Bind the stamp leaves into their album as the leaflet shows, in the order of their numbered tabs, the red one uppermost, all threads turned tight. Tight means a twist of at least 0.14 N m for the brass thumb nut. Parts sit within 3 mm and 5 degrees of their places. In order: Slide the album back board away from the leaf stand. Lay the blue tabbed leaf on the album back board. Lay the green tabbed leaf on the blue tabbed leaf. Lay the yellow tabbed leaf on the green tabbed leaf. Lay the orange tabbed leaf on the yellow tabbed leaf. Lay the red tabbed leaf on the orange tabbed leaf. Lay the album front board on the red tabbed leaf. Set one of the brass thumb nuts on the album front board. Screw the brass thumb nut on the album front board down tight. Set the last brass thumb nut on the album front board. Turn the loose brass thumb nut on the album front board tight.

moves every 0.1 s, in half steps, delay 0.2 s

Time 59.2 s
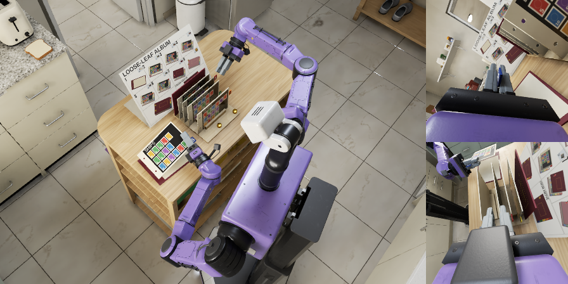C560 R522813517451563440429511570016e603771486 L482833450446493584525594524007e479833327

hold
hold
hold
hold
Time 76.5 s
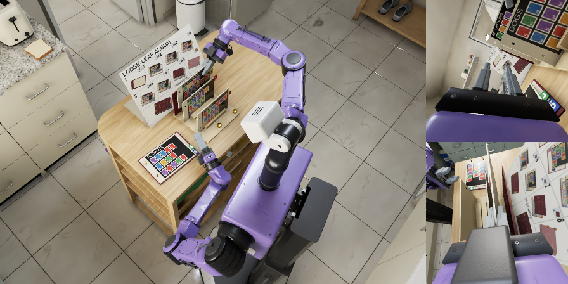C560 R502810515448565444427500569007e591767488 L496828447455468583496594534030e481834329

R485398457487506490500 L513454458525506533500
R476416433479508486500 L513458458524506532500
R469442410473512481500 L511464462523506530500e471478492
R465466391467514477500 L509470466519506525500e474478495
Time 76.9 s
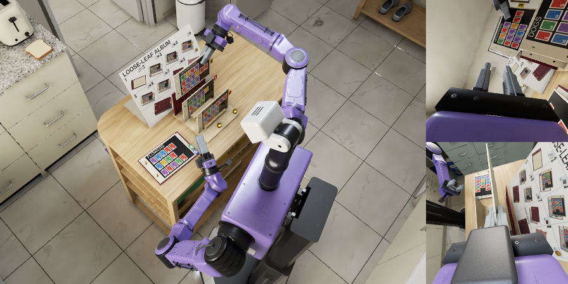C560 R500789510449564443429507570007e592761488 L499819439468447578479585549030e475831325

R461488379466514475500 L506478475515504519500
R460502375466514475500 L504486482510502513500
R460512375466514475500 L503492490506500508500
R460514377465516474500
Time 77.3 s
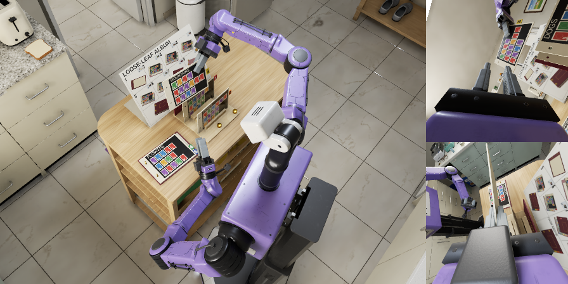C560 R494783491453559435438531573007e593759487 L500814433479435573469575558030e470827324

R460514385465516474500
R460514392466516475500e484498502
R463514402467514477500e480498503
R467512414471514479500e480498503
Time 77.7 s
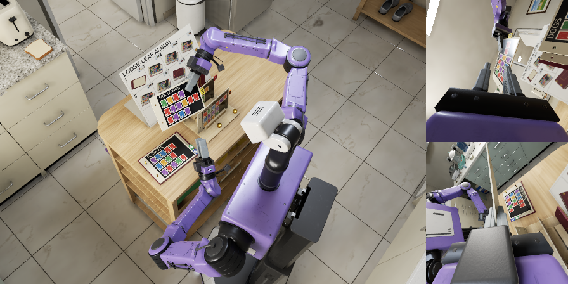C560 R486785469455552427453555569007e592758487 L500813432481433571467573560030e470827324

R474508437478510484500
R483506458484508489500
R491504479
hold
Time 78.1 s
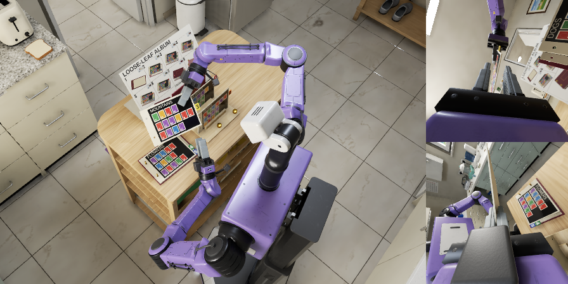C560 R480787454456546423466571562007e588757487 L500813432481433571467573560030e470827324

hold
R500500500
hold
L500498500
L499494506
L497488512
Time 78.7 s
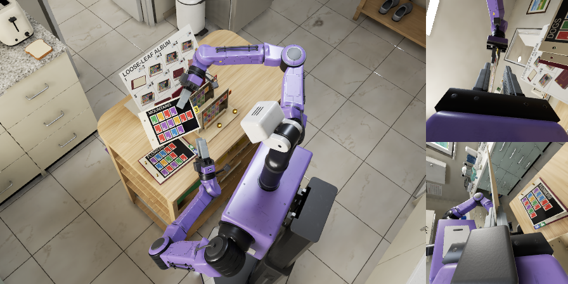C560 R480788452455544422467573560007e588757487 L500813432481433571467573560030e470827324

L492478526
L488468537501500502500
L486458548
L486452554
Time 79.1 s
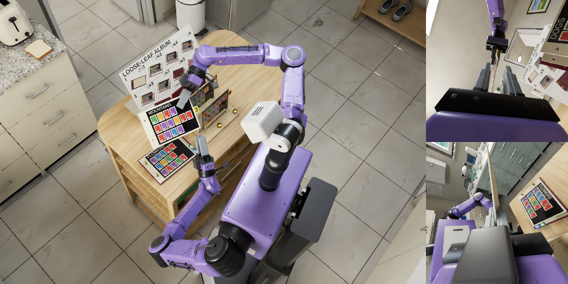C560 R480788452455544422467573560007e588757487 L500811435481433571467573560030e470826325

L484450555
L484448552
L488454547
L491464537
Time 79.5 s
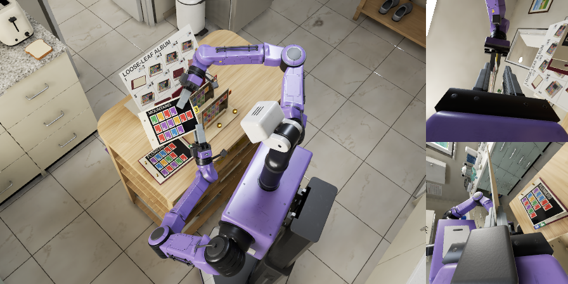C560 R480788452455544422467573560007e588757487 L497802445481432571466572560030e469823332

L494474525
L495484516
hold
hold
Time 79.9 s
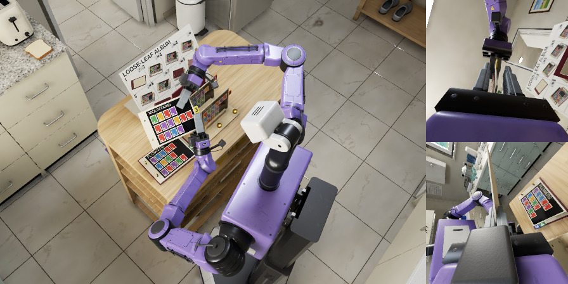C560 R480788452455544422467573560007e588757487 L495796452481432571466572560030e469820338

hold
L499500498500500500470
hold
hold
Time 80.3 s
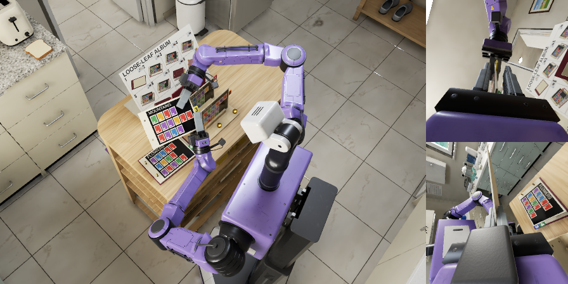C560 R480788452455544422467573560007e588757487 L495795452481432571467573560028e469819339

hold
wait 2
R500498497499500498517
hold
R502500499
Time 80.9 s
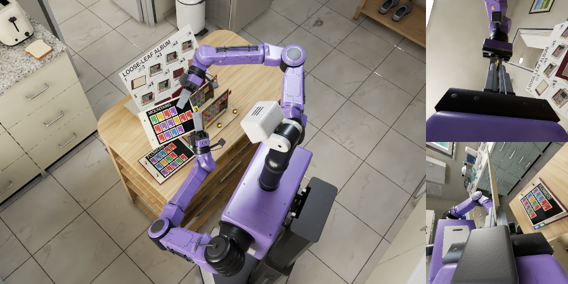C560 R480788452455544422467573560007e588757487 L495795452481432571466572560007e469819338

hold
R504498505
R507492512
R515484526
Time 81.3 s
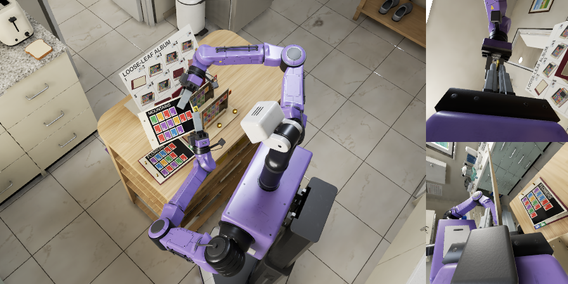C560 R480788452455544422468573560024e588757487 L495795452481432571467573560007e469819338

R524476542
R534470557501500502500 L500504500499500498500
R540468570502498503500 L496514501496498495500
R551474577506496505492 L487530500492498489500
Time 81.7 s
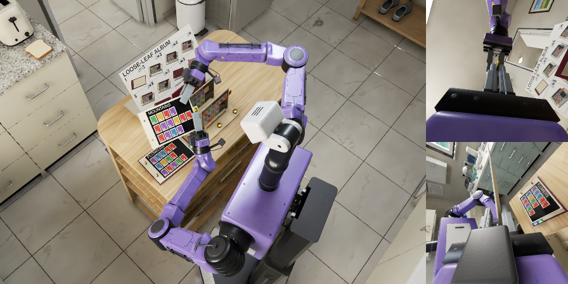C560 R483785458455544422468573560024e590758487 L495795452481432571467573560007e469819338

R559488581510496507500 L480550500487496480500
R566504583516492511500 L473564498482496473500e511522482
R574522584518490514500 L473572498479496469500
R577536582523488517500 L475570497476494465500
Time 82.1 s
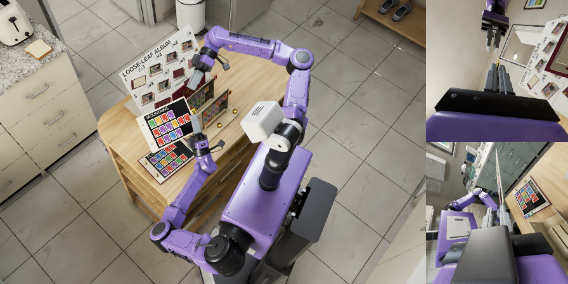C560 R492781472455546424464569563016e596761487 L492802452474439575473579555007e471822337

R579550578526486518500 L476564495477494463500
R580560572529486521500 L481558495477494463500
R581570567530484523500 L485556494478494464500
R577576562531484524500 L485558494476494465500
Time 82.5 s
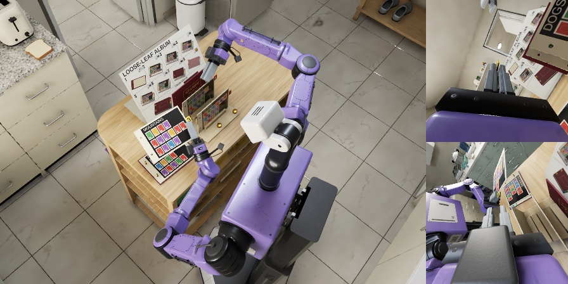C560 R506788487455552427452555569016e603768486 L487814452460458581490590542007e473827333

R575578559533484523500 L485560494476494465500
R572578555531484521500 L486562495479494469500
R569574551531484521500 L488562497481494472500
R565570546530484520500 L490556497486496478500
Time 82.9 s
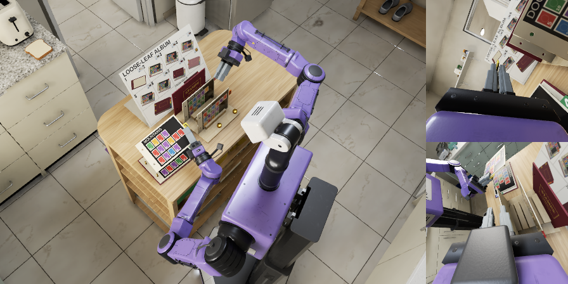C560 R521801498453558434439533572016e610778483 L485825451450480584510595529007e477831329

R556562540527486519500 L493548498492498486500
R544548532522490516500 L496538498495498494500
R531534521516492511500 L499526498
R520520513510496507500 L499514498
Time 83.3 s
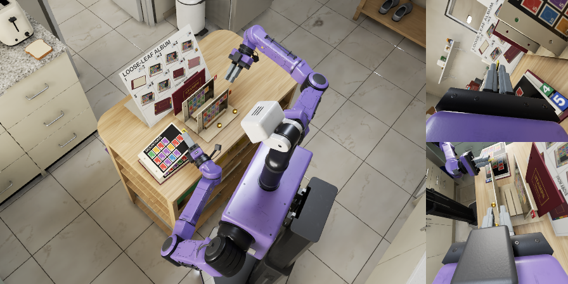C560 R532814507450563440429511570016e616787479 L483835450446494584522595521007e480833327

R509510506 L499506498
hold
hold
hold
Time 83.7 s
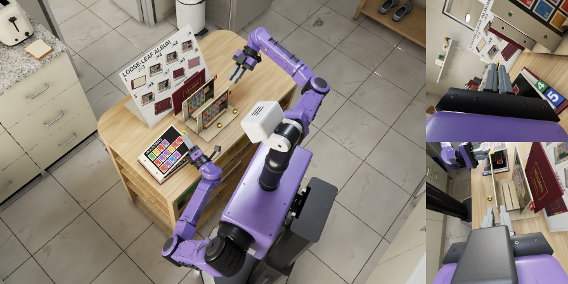C560 R535817509449564442427504568016e617790477 L483838450445494584522595521007e480834327

L500500500
hold
L502502499
L502506499
L502510499
L500512500
L500516500
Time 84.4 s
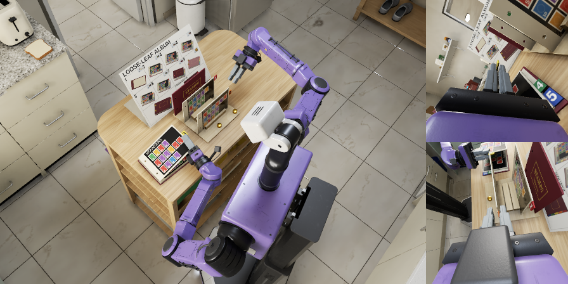C560 R535817509449564442427504568016e617790477 L483839450445494584522595521007e481834327

L499520498
L499518498502502499500
L500514500
hold
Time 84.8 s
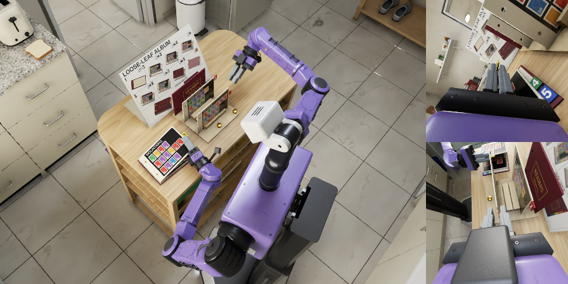C560 R535817509449564442427504568016e617790477 L483842450446494584522595521007e481834327

hold
L502500499
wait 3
R496504495 L500500500500500500540
R493510490 L500500500500500500540
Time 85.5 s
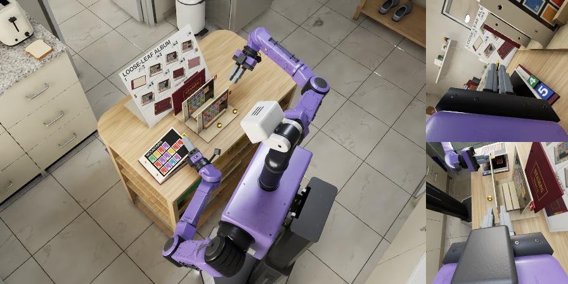C560 R535817509449564442427504568016e617790477 L483843450446494584522595521007e481834327

R483522481 L502500503500500500540
R475532471 L506498505498498501523
R468540464 L512498513
R465544461502500499500 L519498518
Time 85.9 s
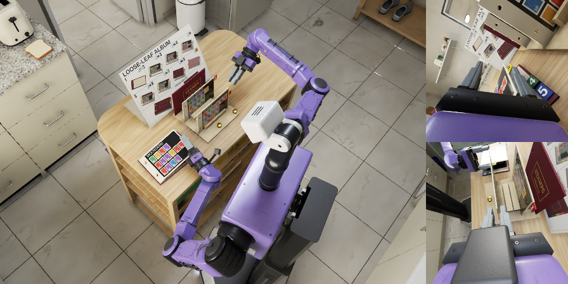C560 R534819507449564442427504568016e618791477 L483843450446494584522595521067e481834327

R467544460 L524498522498500501500
R470540460 L525500523497500502500
R473534465502500503500 L527498522495500504500
R480528470504500505500 L527498519
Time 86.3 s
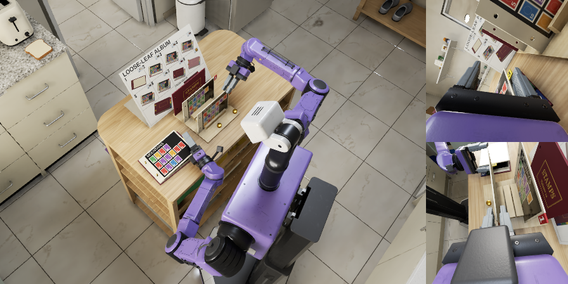C560 R528827501450565442427504568016e618793476 L486843453446495584521596520070e484835331

R487520480504500505500 L528496511
R492512486 L525494503498500501500
R497504492501500502500 L519492495
L514490492
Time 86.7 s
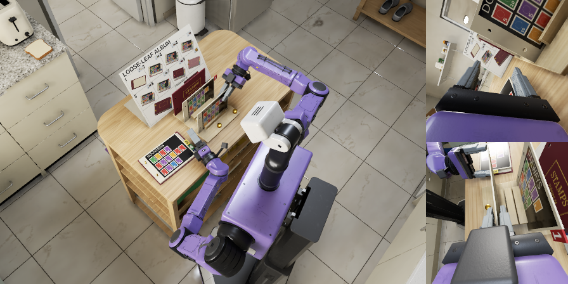C560 R524833495449564443427502568016e619795475 L491843457445495584520596518070e487835335

L507494492
R500500500
hold
R500500500500500500484
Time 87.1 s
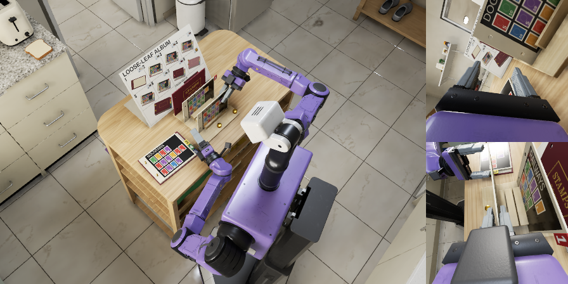C560 R523833494448564444427501568016e619796474 L494841456445496584519597518070e488836335

hold
hold
hold
hold
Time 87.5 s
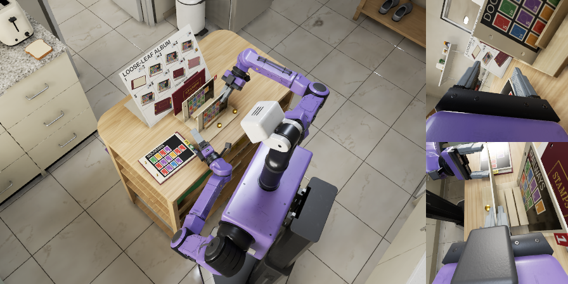C560 R524833494448564444427501568007e619796474 L494841456445496584519597518070e488836334

hold
R498492501 L502494496502502503460
R500484500 L503484490506502508500
R500464500 L504472482511504514500
R499446498 L505460474516504521500
R497420500 L506448465519506525500
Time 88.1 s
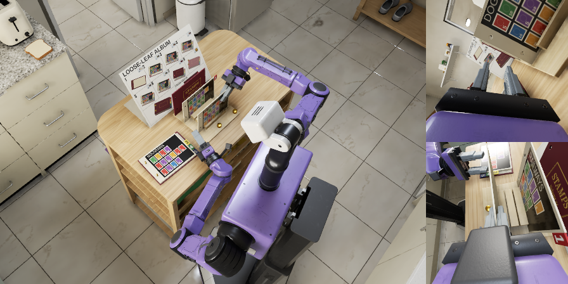C560 R524831494448564443427501568007e619796475 L494840455447492584516597520030e487836334

R497398500 L510442460521506531500
R500382500 L511440459523506533500
R499374498 L513444458525506533500
R494376495496500498500 L510448457525506533500
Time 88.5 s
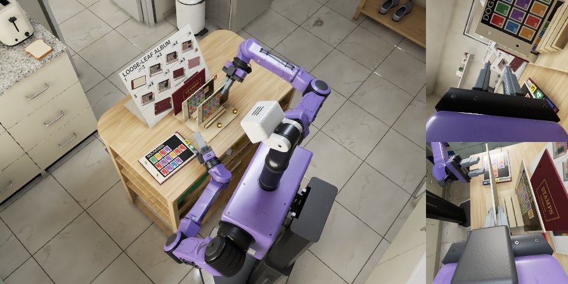C560 R523816494448565444427501568007e619793475 L496830449453474584501595531030e482834330

R486382488494502495500 L510452457525508533500
R472400476487506490500 L510456457525508533500
R457416463481508485500 L512460456524506532500
R438440449473512481500 L513466460523506530500
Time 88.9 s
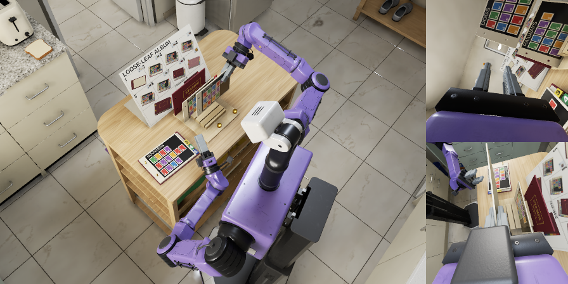C560 R522794493449564443428504569007e616786479 L498821441464452580483588545030e476831326

R427458437469514479500 L509470466519506525500
R418478429466516475500 L506478475515504519500
R413490423466516475500 L504486482510502513500
R411504417466516475500 L503492490506502508500
